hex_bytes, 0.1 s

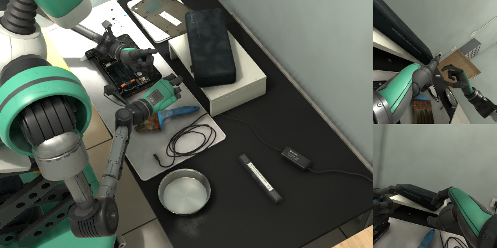R -126 1266 1110, 27 67 69, 73 -61 30, 32, tips 15 23 125, 24 70 125, 6 70 125, -10 40 66, -21 39 59. L -207 1283 1180, 19 -2 -98, -98 2 -19, 0, tips 67 -94 80, 23 -42 60, 6 -41 60, -12 -35 47, -29 -43 56. Camera 1412, -5 79 61, 100 6 0

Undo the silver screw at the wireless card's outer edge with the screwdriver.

800800800800800800ABB8008008008008008008008008008008008008008008007FF7BB7FC8FA809801FFF800800800800800800800800800800800800800800800
